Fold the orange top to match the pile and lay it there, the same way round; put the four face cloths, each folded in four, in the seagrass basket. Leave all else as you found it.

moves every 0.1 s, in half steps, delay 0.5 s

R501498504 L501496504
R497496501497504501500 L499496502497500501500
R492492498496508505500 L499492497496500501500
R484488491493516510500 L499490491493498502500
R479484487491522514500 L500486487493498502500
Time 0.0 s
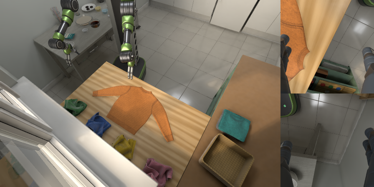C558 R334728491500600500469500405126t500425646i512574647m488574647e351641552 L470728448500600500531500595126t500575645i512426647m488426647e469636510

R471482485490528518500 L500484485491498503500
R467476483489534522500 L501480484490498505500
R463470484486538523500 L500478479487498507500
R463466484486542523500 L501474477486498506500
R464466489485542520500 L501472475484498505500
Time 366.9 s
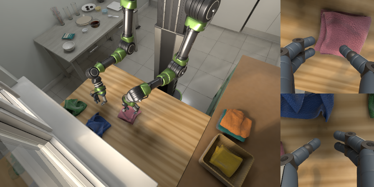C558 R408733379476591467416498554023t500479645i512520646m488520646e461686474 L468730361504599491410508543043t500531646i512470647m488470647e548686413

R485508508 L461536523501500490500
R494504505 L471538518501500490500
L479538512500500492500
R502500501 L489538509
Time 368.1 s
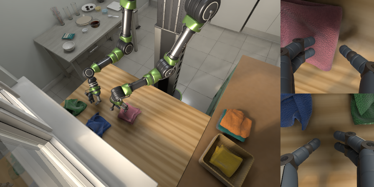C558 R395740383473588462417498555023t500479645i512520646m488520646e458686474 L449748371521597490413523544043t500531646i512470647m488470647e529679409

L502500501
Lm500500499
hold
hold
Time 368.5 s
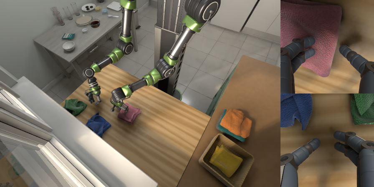C558 R395740383473588462417498555023t500479645i512520646m488520646e458686474 L448751371520597490413523544044t500531646i512470647m488470647e529679409

R504496499
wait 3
L504500499498500499500t500498500i500503500m500503501
L507502498499500497500t500495499m500502500
L509502497t500488497i500508499m500508499
L509502497499500497500t500486496i500510498m500510498
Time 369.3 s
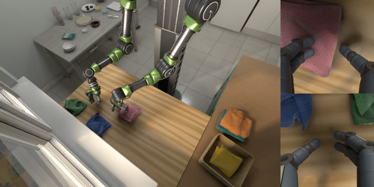C558 R395740383473588462417498555023t500479645i512520646m488520646e458686474 L448751371520597490413523544044t500531646i512470646m488470646e528679409

L509502497499500497500t500482494i500515496m500515496
L507502498499500497500t500482493i500517495m500516495
L507502498499500497500t500486495i500514496m500514496
L507500498497500497500t500489496i500511497m500511497
L507502498497500495500i500511498m500511498
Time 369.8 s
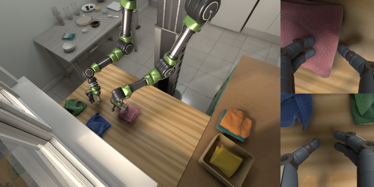C558 R395740383473588462417498555023t500479645i512520646m488520646e458686474 L449752371521597489413524544036t500526645i512472646m488473646e528679409

L509502499497500495500t500489496m500511497
L509502499497500495500m500511497
L509504499497500495500t500488496i500511497m500511497
L509504499497500491500t500487495i500511496
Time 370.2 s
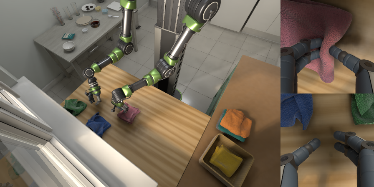C558 R395740383473588462417498555023t500479645i512520646m488520646e458686474 L450752370523597489414526543010t500511640i512484643m488484643e528679408

L509504499494500486500m500512496
L509504499491500481500t500486494i500512496
L509504499488500477500
L507504498486500472500
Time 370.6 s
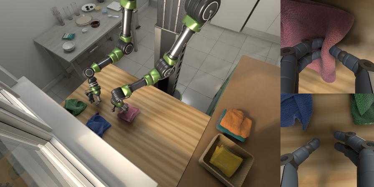C558 R395740383473588462417498555023t500479645i512520646m488520646e458686474 L451752370525596487414528543008t500511641i512486644m488486644e528678408

L506504500484500470500t500486494m500513495
L506502500489502476500
Li500513495
L506500500497500495500
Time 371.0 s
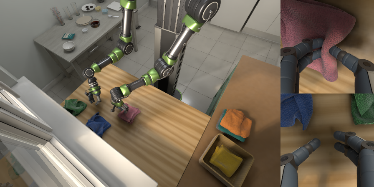C558 R395740383473588462417498555023t500479645i512520646m488520646e458686474 L452752370532593484416536542007t500511642i512486644m488486644e525677408

hold
hold
hold
hold
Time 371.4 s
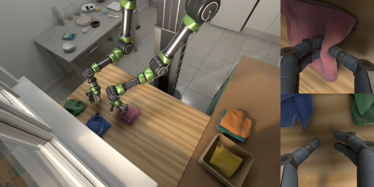C558 R395740383473588462417498555023t500479645i512520646m488520646e458686474 L452752369546586477423551538007t500510641i512486645m488486645e518673408

L504494501501500503500
L504484499503500505500
L507474498503500509500
L507464498503500511500
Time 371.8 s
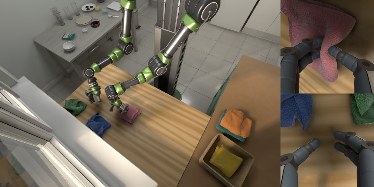C558 R395740383473588462417498555023t500479645i512520646m488520646e458686474 L453752369547585476424553538007t500510641i512486645m488486645e517672408

L509456497503500516500
L511452497505500516500t500486494
L514448494505500518500
L517444493507500519500i500514495m500514495
L522442490505500523500
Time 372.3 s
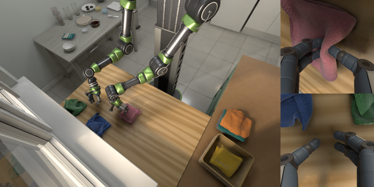C558 R395740383473588462417498555023t500479645i512520646m488520646e458686474 L453751369546586477423551538007t500510642i512486645m488486645e519674408

L524438489507500523500
L530436484505498523500t500485493i500514494
L531434482506494521500m500514495
L539436477505490518500
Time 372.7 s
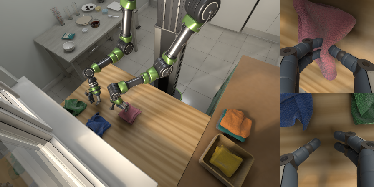C558 R395740383473588462417498555023t500479645i512520646m488520646e458686474 L454743368537590479419543539007t500510642i512486645m488486645e526678409

L543436471503488518500
L549436465501486517500t500484492
L554436460501486517500
L560438456502486515500
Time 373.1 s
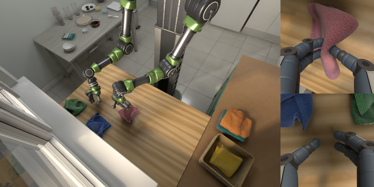C558 R395740383473588462417498555023t500479645i512520646m488520646e458686474 L457733367525595483414530541007t500511643i512487645m488487645e534682411

L564444455503486516500
L566450456503486516500
L568456458502486515500
L567464460500486513500
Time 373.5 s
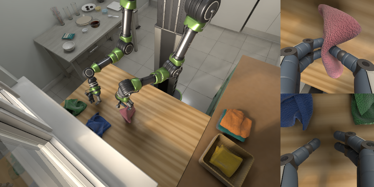C558 R395740383473588462417498555023t500479645i512520646m488520646e458686474 L463723362515598486409519536006t500511643i512487645m488487645e541684411

L564470462501484509500
L566476464501482503500
L566476464503482499500
L568478465501482498500
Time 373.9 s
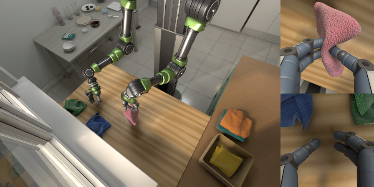C558 R395740383473588462417498555023t500479645i512520646m488520646e458686474 L473713355507599488405510528006t500511643i512488645m488487645e547685411

L568478463501482498500
L572480464501482498500
L573480462503482497500
L575480463503482497500
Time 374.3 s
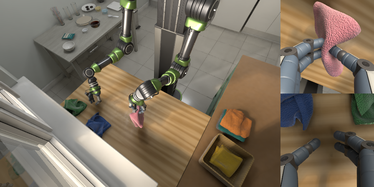C558 R395740383473588462417498555023t500479645i512520646m488520646e458686474 L484708348502599490402504520006t500511643i512488645m488487645e552686411

L575482463501482496500
L577482463501482498500
L578484464501482498500
R502498501498500499500 L579484462501482498500
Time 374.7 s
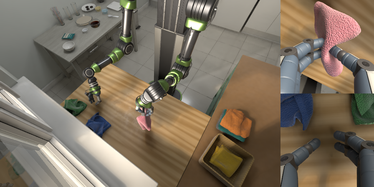C558 R395740383473588462417498555023t500479645i512520646m488520646e458686474 L495705341504600491401505510006t500511643i512488645m488487645e554686410

L576486465501482496500
L554490475
hold
hold
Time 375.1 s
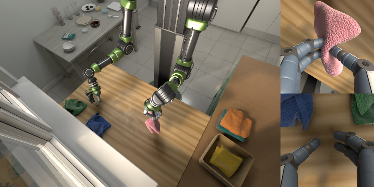C558 R395740383473588462417498555023t500479645i512520646m488520646e458686474 L507702335506600493400506500006t500511643i512488645m488487645e556686407

hold
L501498503500498500500
hold
hold
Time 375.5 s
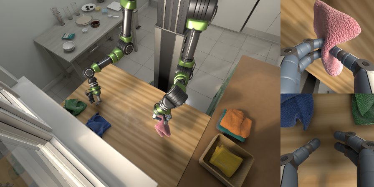C558 R396740383473588461417499555023t500479645i512520646m488520646e458686474 L519700329508600494401507490006t500511643i512488645m488487645e558686405

hold
L526496489500494500500
L551492478501488498500
L573490468501484498500
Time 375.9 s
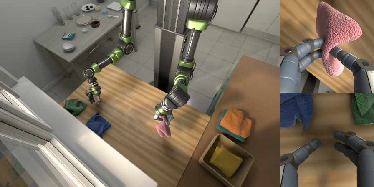C558 R395740383473588461417499555023t500479645i512520646m488520646e458686474 L520700328508599494401508490006t500511643i512488645m488487645e558686404

L580490464501482498500
L582490465501482498500
L582492467503482497500
L581492469503482497500
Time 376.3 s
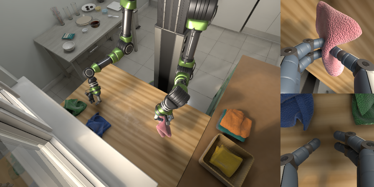C558 R395740383473588461417499555023t500479645i512520646m488520646e458686474 L521699328508600494401507489006t500511643i512488645m488487645e559686404

L579494468501482496500
L579496468501482496500
L579498470501482496500
L579496470501482498500
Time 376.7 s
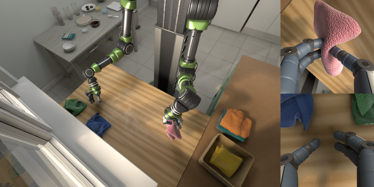C558 R396740383473588461417499555023t500479645i512520646m488520646e458686474 L534698322509599496402508479006t500511643i512488645m488487645e561685401

L579498470503482499500
L580498471503484499500
L580498471503484497500
L578498472503484497500
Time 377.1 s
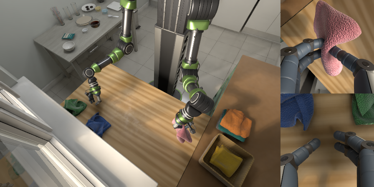C558 R396740383473588461417499555023t500479645i512520646m488520646e458686474 L547697317511599498405510470006t500511643i512488645m488487645e564684397

L578498472503482497500
L578498472503484497500
L579498470503484497500
L580498471503484497500
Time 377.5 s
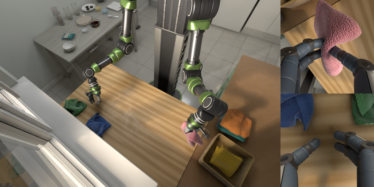C558 R396740383473588461417499555023t500479645i512520646m488520646e458686474 L560697311512599501409511461006t500510643i512488645m488487645e568682393

L580498473503482497500
L580498473501482498500
L578498472501484498500
L580500473503484497500
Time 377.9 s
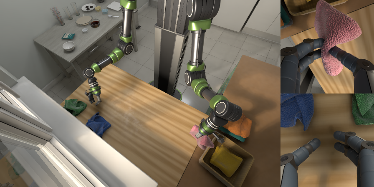C558 R396740383473588461417499555023t500479645i512520646m488520646e458686474 L573697306513599505413514453006t500510643i512488645m488487645e572680388

L580498473503484497500
L577500476503484497500
L574500477501484498500
L570500478501486498500
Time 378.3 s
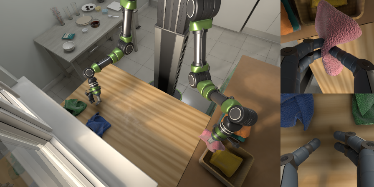C558 R396740383473588461417499555023t500479645i512520646m488520646e458686474 L586697301514599508418516445006t500510643i512488645m488487645e577677383

L565498481501486498500
L558498483503488497500
R499500504 L553498485503490497500
L546500487501490498500
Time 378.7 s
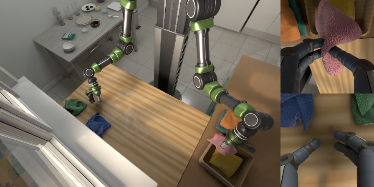C558 R396740383473588461417499555023t500479645i512520646m488520646e458686474 L600698296514598511424518438005t500510643i512488645m488487645e582673377

L542498488501492498500
L534500492501492498500
L530498493501494498500
L520498498
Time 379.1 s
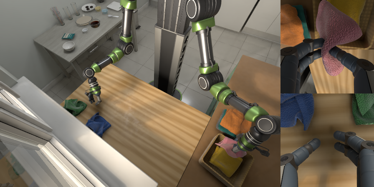C558 R396740383473588461417499555023t500479645i512520646m488520646e458686474 L611698292514598513429519432005t500510642i512488645m488487645e587668373

hold
hold
hold
hold
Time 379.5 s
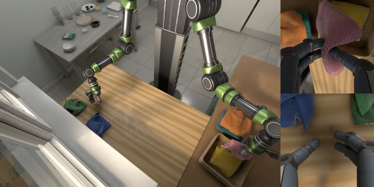C558 R396740383473588461417499555023t500479645i512520646m488520646e458686474 L618698289514598515432521429005t500510642i512488645m488487645e591665370

hold
L497498503
hold
hold
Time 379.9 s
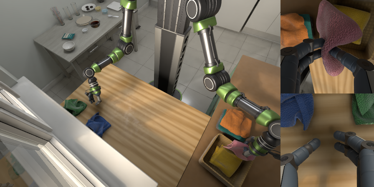C558 R396740383473588461417499555023t500479645i512520646m488520646e458686474 L621699289514598516434521428005t500510642i512488645m488487645e592664369

hold
hold
hold
hold
hold
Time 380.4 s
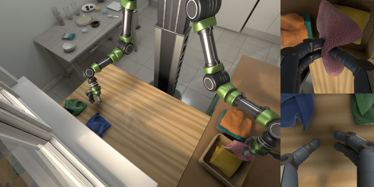C558 R396740383473588461417499555023t500479645i512520646m488520646e458686474 L620699289515598516433521428005t500510642i512488645m488487645e592664369

hold
hold
hold
hold
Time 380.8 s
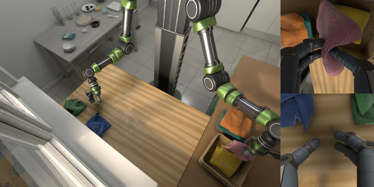C558 R396740383473588461417499555023t500479645i512520646m488520646e458686474 L620699289515598516433521428005t500510642i512488645m488487645e592664369

hold
hold
L500502506
L502506507501498498500
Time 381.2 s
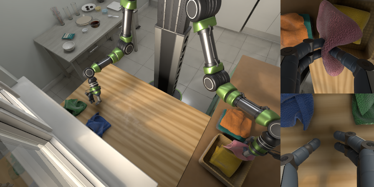C558 R396740383473588461417499555023t500479645i512520646m488520646e458686474 L620699289515598516433521428005t500510642i512488645m488487645e592664369

L503514509503498499500
L505520512503498497500
L506526514506500495500
L507528517
L507528517506500495500
L509528518504498495500m500514494
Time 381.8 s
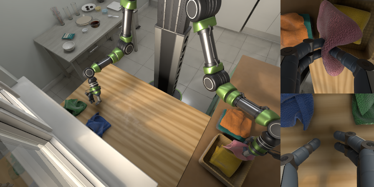C558 R396740383473588461417499555023t500479645i512520646m488520646e458686474 L621699289515598516434521428005t500510642i512488645m488487645e592664370

L509528518504498493500
L511528518506500494500
L511528518506500494500
L511528518506500494500
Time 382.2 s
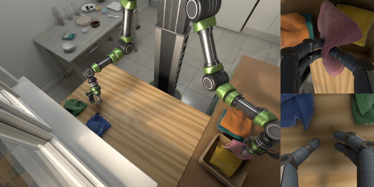C558 R396740383473588461417499555023t500479645i512520646m488520646e458686474 L622703291517597518434525429005t500510642i512488645m488487646e591665371

L513528519506498494500
L513526519506500495500
L515524517506500495500
L514522517504500495500
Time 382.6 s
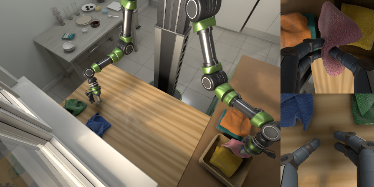C558 R396740383473588461417499555023t500479645i512520646m488520646e458686474 L623708293520596521435529429005t500510642i512488645m488487646e591667372

L510516514504500495500
L507512511t500485493
L503510505
L497510501
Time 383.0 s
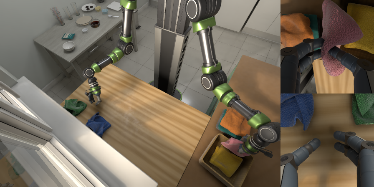C558 R396740383473588461417499555023t500479645i512520646m488520646e458686474 L626713296523594525436533430005t500510642i512487645m488487646e590667373

L493514496497498501500
L488516490
L485518487495500503500
L482520484494500505500
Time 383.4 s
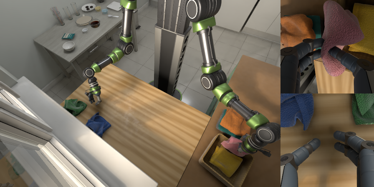C558 R396740383473588461417499555023t500479645i512520646m488520646e458686474 L628717298525593527437537432005t500509642i512487645m488487646e590668374

L483520482494500506500
L481522481492500506500
L479520481491500508500
L479520481491500508500
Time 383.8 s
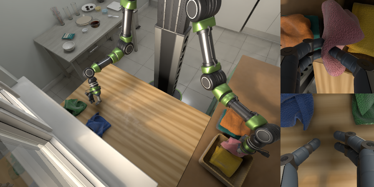C558 R396740383473588461417499555023t500479645i512520646m488520646e458686474 L627719297524593527437536431005t500509642i512487645m488487646e590668374

L477518478491500508500
L479518479491500508500
L477518480489500507500
L479518481489498507500
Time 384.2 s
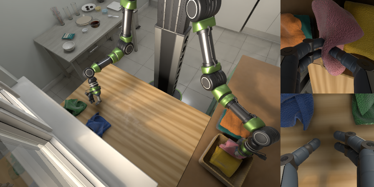C558 R396740383473588461417499555023t500479645i512520646m488520646e458686474 L624723294522595524436532430005t500509642i512487645m488487646e590667373

L479516481489498509500
L481516481491498510500
L481514481489500509500
L481514481489500509500
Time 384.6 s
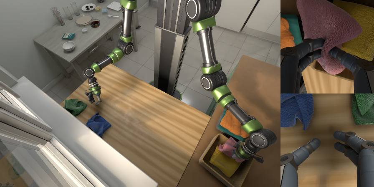C558 R396740383473588461417499555023t500479645i512520646m488520646e458686474 L620727290518597519435526429005t500510642i512487645m488487646e590667372

L481514481489500509500
L480514483489500509500
L482514484489500509500
L482514484489500509500i500513495
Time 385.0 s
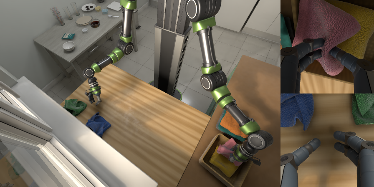C558 R396740383473588461417499555023t500479645i512520646m488520646e458686474 L617730286513598514434519427005t500510643i512488645m488487645e589666371

L482516484489500509500
L483518482489500509500
L480520483489500509500
L482522484491500510500
